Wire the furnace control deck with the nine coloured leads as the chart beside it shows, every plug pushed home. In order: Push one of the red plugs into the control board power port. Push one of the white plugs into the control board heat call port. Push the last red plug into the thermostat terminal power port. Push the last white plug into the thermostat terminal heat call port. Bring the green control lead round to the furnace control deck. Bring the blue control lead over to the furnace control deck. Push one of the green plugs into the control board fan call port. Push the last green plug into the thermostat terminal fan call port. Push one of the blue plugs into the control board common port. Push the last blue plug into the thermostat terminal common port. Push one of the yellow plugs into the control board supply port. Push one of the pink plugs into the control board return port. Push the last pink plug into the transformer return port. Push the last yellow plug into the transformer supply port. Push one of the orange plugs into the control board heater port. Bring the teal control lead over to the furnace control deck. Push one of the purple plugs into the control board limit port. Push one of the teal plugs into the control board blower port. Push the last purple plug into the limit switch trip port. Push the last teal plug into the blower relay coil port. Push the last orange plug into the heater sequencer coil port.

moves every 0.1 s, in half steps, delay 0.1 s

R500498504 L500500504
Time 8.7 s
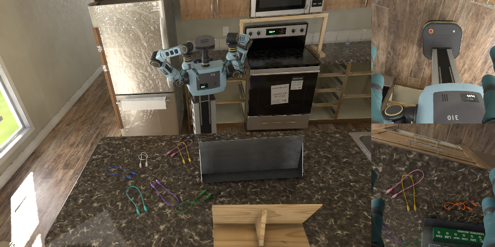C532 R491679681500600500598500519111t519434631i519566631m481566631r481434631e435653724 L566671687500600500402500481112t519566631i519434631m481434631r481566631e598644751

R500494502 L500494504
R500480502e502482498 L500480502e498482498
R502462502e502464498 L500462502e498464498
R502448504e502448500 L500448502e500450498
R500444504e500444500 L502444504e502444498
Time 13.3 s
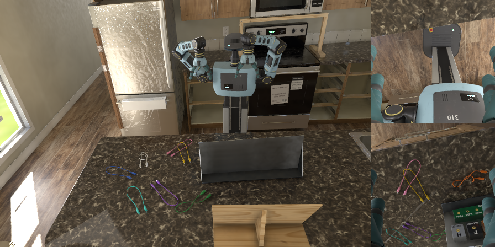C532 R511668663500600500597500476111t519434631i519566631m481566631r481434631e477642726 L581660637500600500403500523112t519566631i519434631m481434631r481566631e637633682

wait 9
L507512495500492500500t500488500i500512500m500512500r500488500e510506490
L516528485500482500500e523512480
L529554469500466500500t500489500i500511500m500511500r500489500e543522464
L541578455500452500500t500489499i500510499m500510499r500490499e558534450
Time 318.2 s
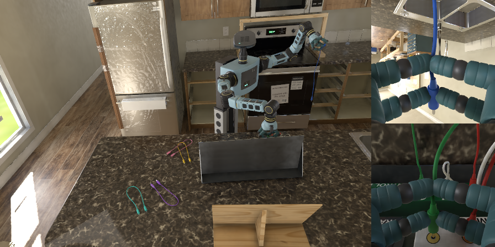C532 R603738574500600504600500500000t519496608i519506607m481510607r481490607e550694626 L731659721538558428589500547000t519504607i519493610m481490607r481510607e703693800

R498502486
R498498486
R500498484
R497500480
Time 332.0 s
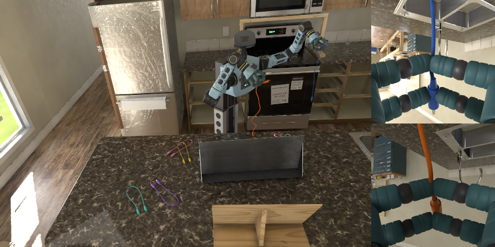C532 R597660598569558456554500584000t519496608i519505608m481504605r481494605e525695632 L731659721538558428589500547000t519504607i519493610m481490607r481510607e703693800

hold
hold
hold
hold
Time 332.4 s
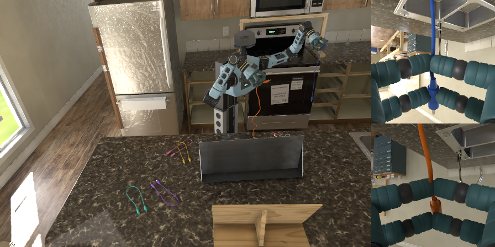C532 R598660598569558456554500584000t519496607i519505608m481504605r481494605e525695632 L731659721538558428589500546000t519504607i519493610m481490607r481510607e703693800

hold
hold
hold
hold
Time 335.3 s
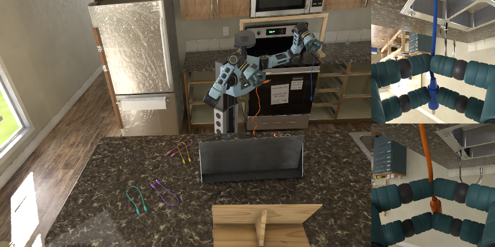C532 R598660598569558456554500584000t519496607i519505608m481504605r481494605e525695632 L716659711539558428588499547000t519504607i519493610m481490607r481510607e706691792

L426498452
L445498466
L467498481
hold
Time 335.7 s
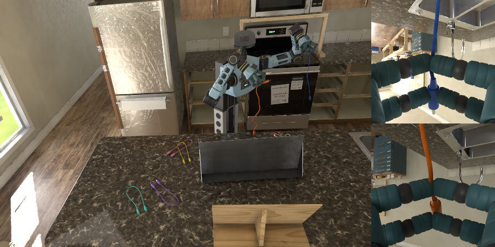C532 R597660598569558456554500584000t519496607i519505608m481504605r481494605e525695632 L705659703538557427589500546000t519504607i519493610m481490607r481510607e707689783

hold
hold
hold
hold
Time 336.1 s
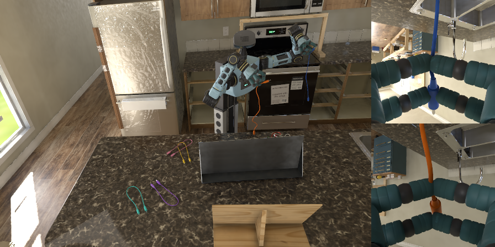C532 R598660598569558456554500584000t519496607i519505608m481504605r481494605e525695632 L704659702538557427589500546000t519504607i519493610m481490607r481510607e707688781

hold
hold
hold
B500499498
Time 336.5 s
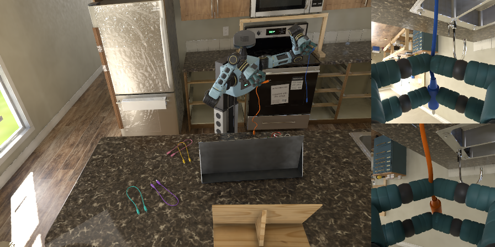C532 R598660598569558456554500584000t519496607i519505608m481504605r481494605e525695632 L704659702538557427589500546000t519504607i519493610m481490607r481510607e707688781

B500499495
B500499492
B501498489
B501497488
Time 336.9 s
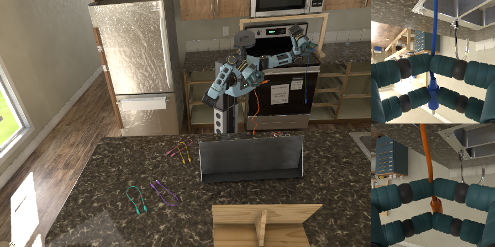C532 R595660597568558455555500583000t519496607i519505608m481504605r481494605e523695633 L703659700537557426590500544000t519504607i519493610m481490607r481510607e708688779

B500497486
B500497485
B500497484
B500497483
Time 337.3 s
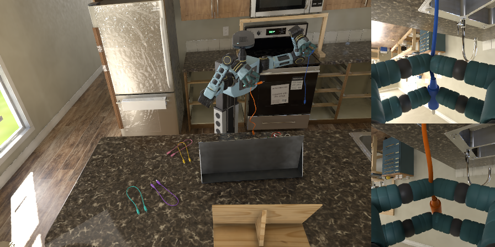C532 R587660596566558452559500581000t519496607i519505608m481504605r481494605e517695634 L700659693533557425591500541000t519504607i519493610m481490607r481510607e708688773

B500497483
B501497484
L498500502 B501497485
B500498486
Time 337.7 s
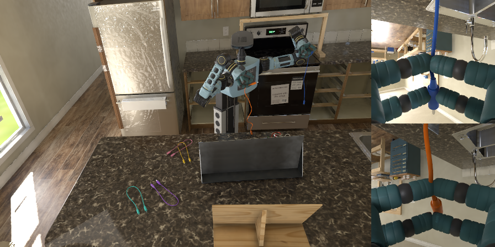C532 R579660595564558449563500578000t519496607i519505608m481504605r481494605e511695637 L696659687530557423593500536000t519504607i519493610m481490607r481510607e708688766

B500498488
B500498490
B500498492
B500499495
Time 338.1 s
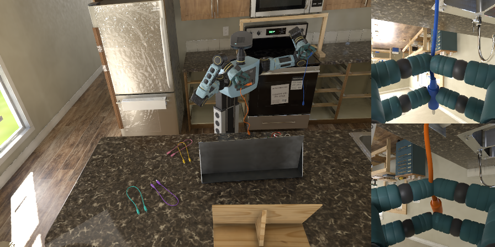C532 R573660595562558447565500576000t519496607i519505608m481504605r481494605e506695639 L693659682527557422595500533000t519504607i519493610m481490607r481510607e708688760

hold
B500499496
B500498489
B501496479
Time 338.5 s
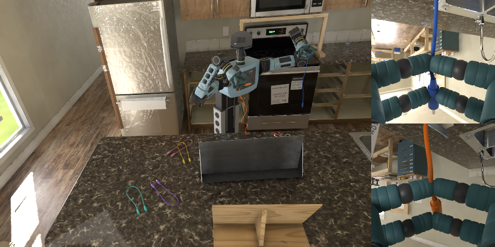C532 R570660595561558446566500575000t519496607i519505608m481504605r481494605e504695640 L692659680526557422595500531000t519504607i519493610m481490607r481510607e708688758

B501494468
B501492459
B501491451
B501490443
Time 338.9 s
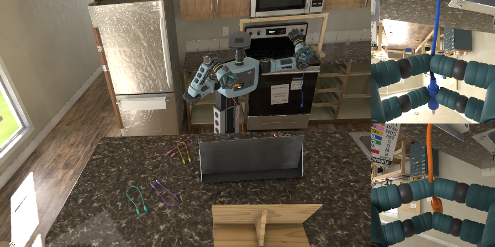C532 R553660595555558440574500567000t519496608i519506608m481504605r481494605e493695645 L683659667517557420598500521000t519504607i519493610m481490607r481510607e707688745

B500488436
B500487430
B501486426
B501485423
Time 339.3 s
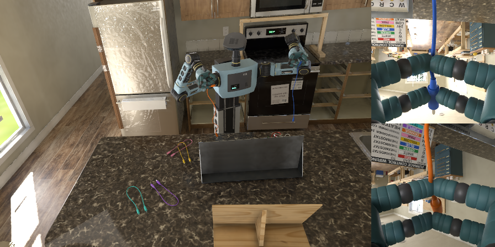C532 R519660601542558430586500551000t519496608i519505608m481504605r481494605e472695661 L661659645501557418600500501000t519504607i519493610m481490607r481510607e700688718

B501485421
B501485421
B501485422
B500486424
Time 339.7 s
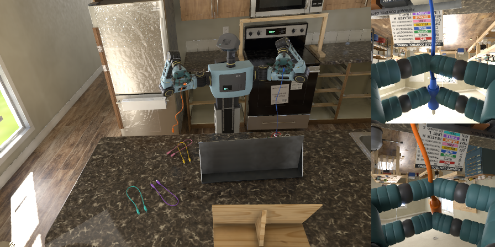C532 R480660615524558422596500529000t519496608i519505608m481504605r481494605e450695686 L629659625481557420597500477000t519504607i519493610m481490607r481510607e685688687

B500487427
B501487432
B501488439
B501490446
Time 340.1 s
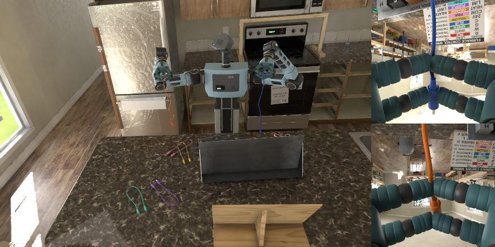C532 R450660638507558419600500508000t519496608i519505608m481504605r481494605e435695713 L597659615465557426590500457000t519504607i519493610m481490607r481510607e665688662

B501491454
R505498503 B500493463
B500495472
B500497482
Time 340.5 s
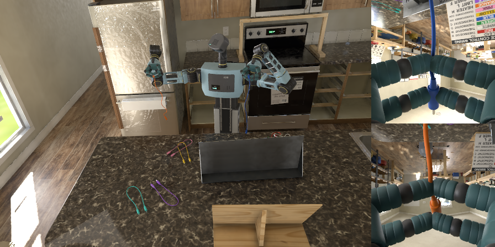C532 R434660653496558419600500495000t519496608i519505608m481504605r481494605e429695732 L577659612455557431584500445000t519504607i519493610m481490607r481510607e649688649

B500498492
hold
hold
hold
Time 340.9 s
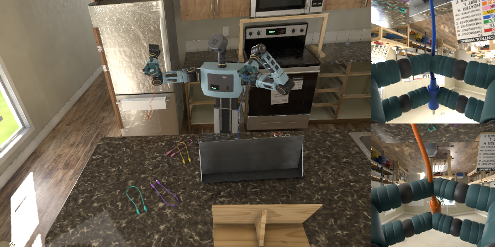C532 R431660657494558419600500493000t519496608i519505608m481504605r481494605e428695737 L574659612454557432582500443000t519504607i519493610m481490607r481510607e645688646

hold
hold
hold
hold
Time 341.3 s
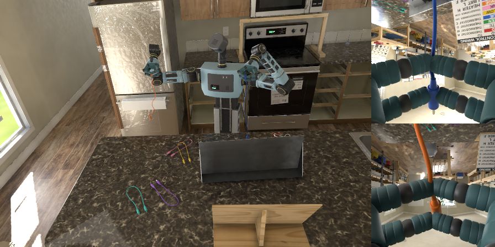C532 R432660657494558419600500493000t519496608i519505608m481504605r481494605e428695737 L574659612454557432582500443000t519504607i519493610m481490607r481510607e645688646

hold
E502500
E516500
E541501
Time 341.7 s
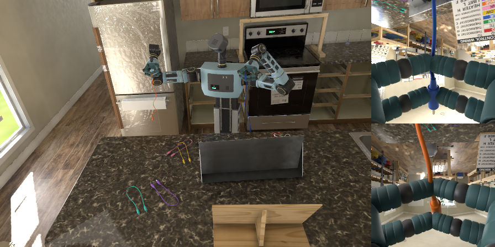C532 R432660656494558419600500493000t519496608i519505608m481504605r481494605e428695737 L574659612454557432582500443000t519504607i519493610m481490607r481510607e645688646

E573502
E604502
E629503
E645503
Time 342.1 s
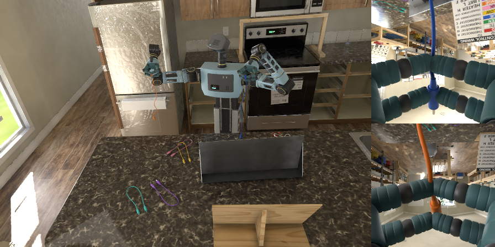C532 R432660656494558419600500493000t519496608i519505608m481504605r481494605e428695737 L574659612454557432582500443000t519504607i519493610m481490607r481510607e645688646

E649503
E641503
E623503
E595502
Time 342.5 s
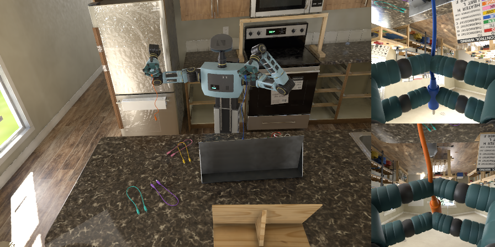C532 R432660656494558419600500493000t519496608i519505608m481504605r481494605e428695737 L574659612454557432582500443000t519504607i519493610m481490607r481510607e645688646

E561501
hold
hold
hold
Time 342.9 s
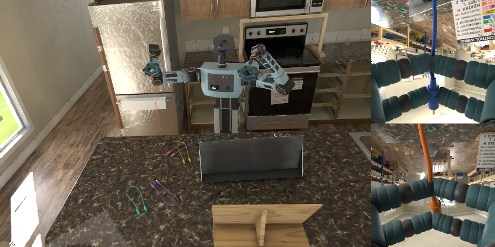C532 R432660656494558419600500493000t519496608i519505608m481504605r481494605e428695737 L574659612454557432582500443000t519504607i519493610m481490607r481510607e645688646

hold
hold
hold
hold
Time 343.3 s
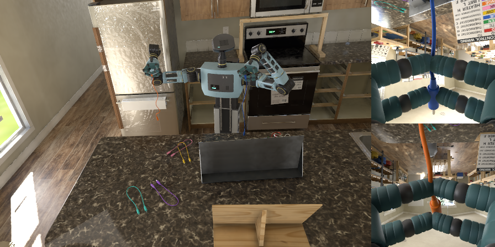C532 R432660656494558419600500493000t519496608i519505608m481504605r481494605e428695737 L574659612454557432582500443000t519504607i519493610m481490607r481510607e645688646

hold
hold
hold
hold
